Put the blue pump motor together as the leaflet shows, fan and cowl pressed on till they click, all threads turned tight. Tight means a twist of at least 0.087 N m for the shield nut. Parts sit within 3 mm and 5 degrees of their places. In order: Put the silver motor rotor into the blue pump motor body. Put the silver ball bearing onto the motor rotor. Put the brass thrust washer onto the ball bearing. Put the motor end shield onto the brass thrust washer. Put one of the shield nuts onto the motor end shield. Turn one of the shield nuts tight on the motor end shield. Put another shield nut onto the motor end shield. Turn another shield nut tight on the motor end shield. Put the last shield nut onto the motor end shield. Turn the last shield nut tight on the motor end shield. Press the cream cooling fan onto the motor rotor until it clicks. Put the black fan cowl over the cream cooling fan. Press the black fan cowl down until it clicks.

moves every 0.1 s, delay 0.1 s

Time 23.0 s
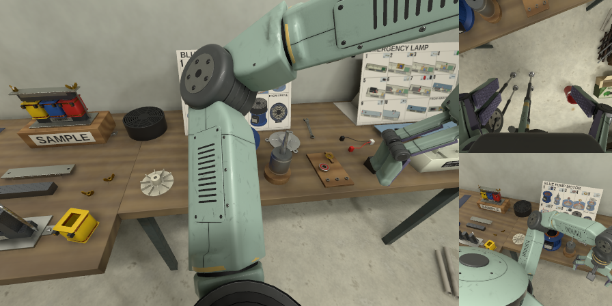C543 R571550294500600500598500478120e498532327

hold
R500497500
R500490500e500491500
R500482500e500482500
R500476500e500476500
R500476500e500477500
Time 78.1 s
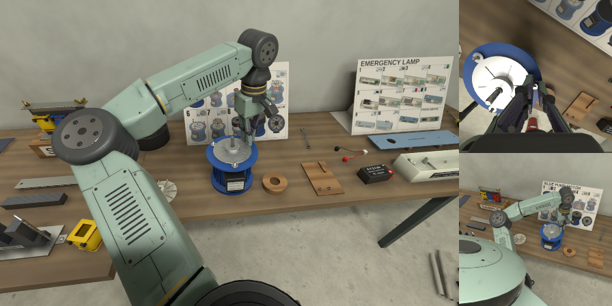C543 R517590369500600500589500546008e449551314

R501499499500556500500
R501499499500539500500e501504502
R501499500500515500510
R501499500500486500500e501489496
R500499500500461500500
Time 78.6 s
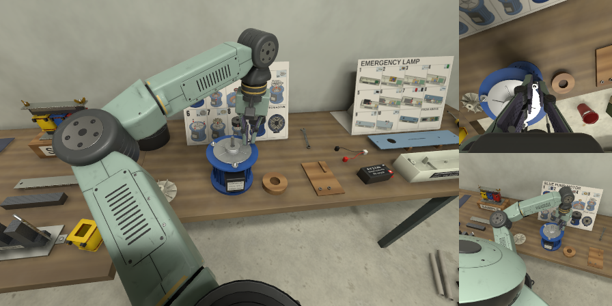C543 R518590369500600500600500491016e449551314

R499499500500446500500
R499500501500440500500
R499500501500439500500
R499500501500438500500e501491496
R499499500500437500500
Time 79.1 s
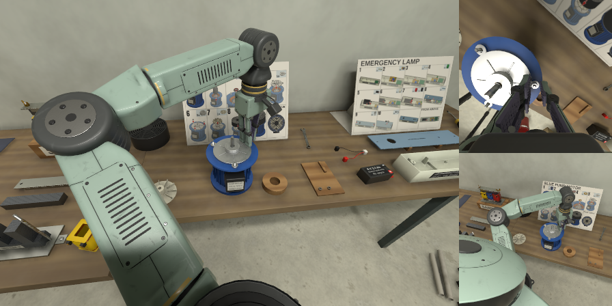C543 R517590369500600500567500574018e450543311

R500499500500437500500e499501500
R500499500500438500500
R500501500500439499500e499504501
R499500500500437500500e499499498
R499500500500437500500e498505501
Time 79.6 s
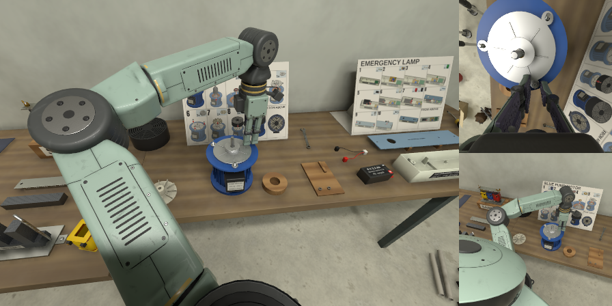C543 R517590369500600500462500592018e450542310

R499499500500438500500e500498499
R500500499500438500500e499502500
R500500499500438500500e500497498
R500500499500437500500e499502500
R500499499500437500500e500497499
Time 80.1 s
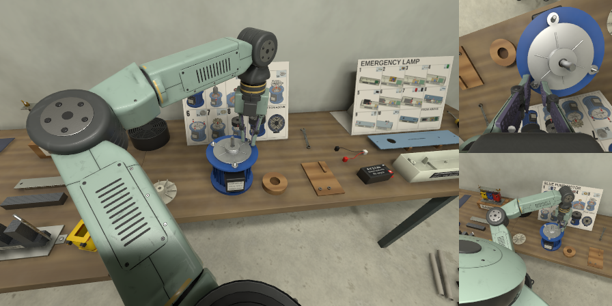C543 R517590369500600500400500505018e450542310

R500500499500438500500e499502501
R500500499500437500500e500499500
R501501500500438500500e500503501
R501500500500438500500e501499500
R501500500500437500500e500502501
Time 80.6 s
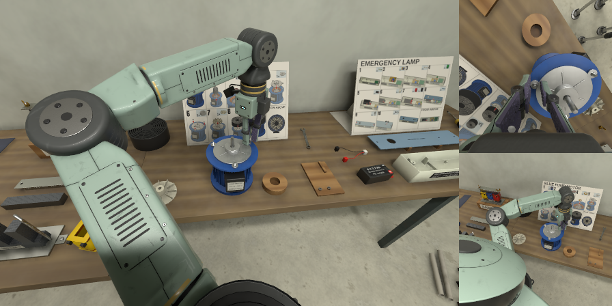C543 R517590369500600500451500413018e450542310

R500499500500441500500
R500500500500449500500e502491496
R500500500500469500500
R500500500500487500500
R500500500
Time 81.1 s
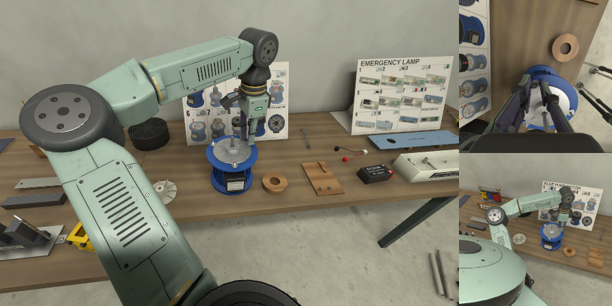C543 R517590369500600500531500405018e450540309

hold
hold
R500501500
R500502500500501500482
R500501500500503500500
R500500500500509500500
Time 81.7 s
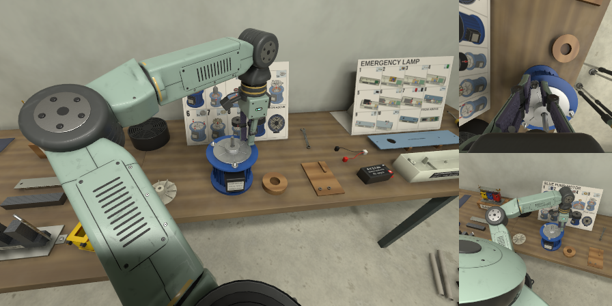C543 R517590368500600500530500405014e450540309

R500500500500528500500
R500500499499547500500
R500500500500558500500
R500500500500560500500
R500500500500560500500
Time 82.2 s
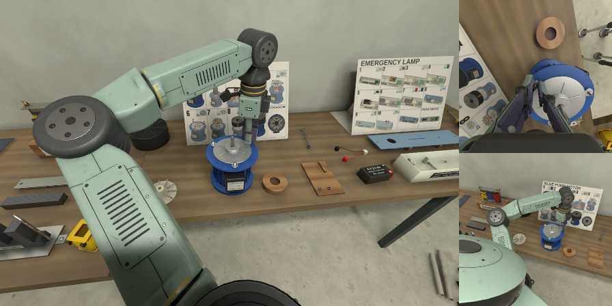C543 R517590369500600500464500407008e449545311

R500500500500560500500
R500500500500559500500e499508503
R500500500500561500500
R500500500500560500500e500502501
R500500500500559500500e500497499
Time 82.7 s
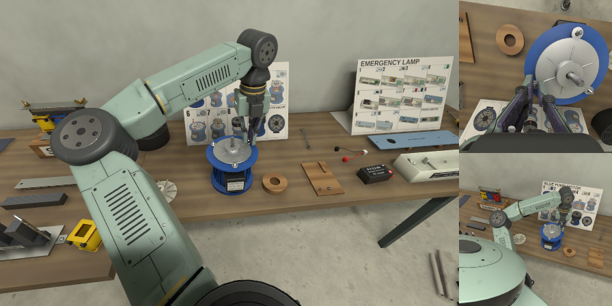C543 R517590369500600500401500488008e449551314

R500500500500560500500
R500500500500560500500e501499500
R501500500499560500500e501499500
R501500500499561500500e501497499
R501500500500560500500e500499500
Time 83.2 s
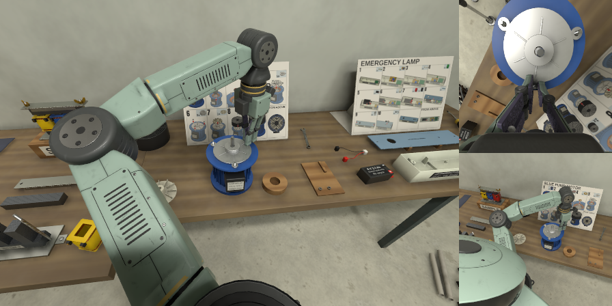C543 R517590369500600500441500581008e449551314

R501500500500560500500
R501500500500559500500e501500501
R501500500499560500500e501499500
R501500499500559500500e501499500
R501500499500560500500e500499500
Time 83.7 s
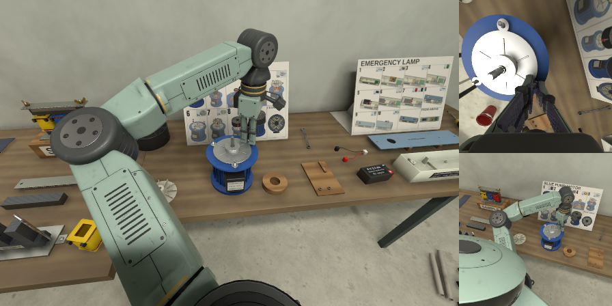C543 R517590369500600500544500590008e449551314

R501500499500559500500
R501500499500559500500e501500501
R501500499500559501500e501499500
R501500499500556501500e500498499
R500500499500539500500e500495498
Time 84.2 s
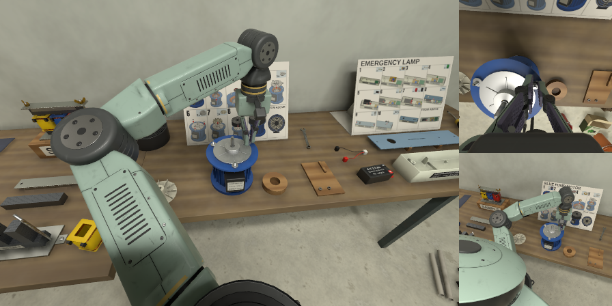C543 R517590369500600500600500506008e449551314

R500500499500516500510
R500499500500485500500e501488495
R501499500500461500500
R500499500500446500500
R499500501500440500500
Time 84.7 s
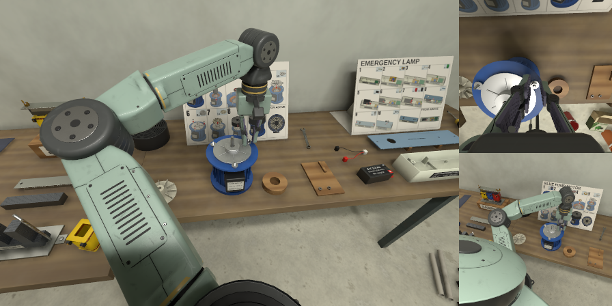C543 R518590369500600500598500517018e449546312

R499500501500438500500e501492497
R499500501500438500500
R500500500500438499500e499502500
R499500500500437500500e499500499
R499501500500438500500e499504501
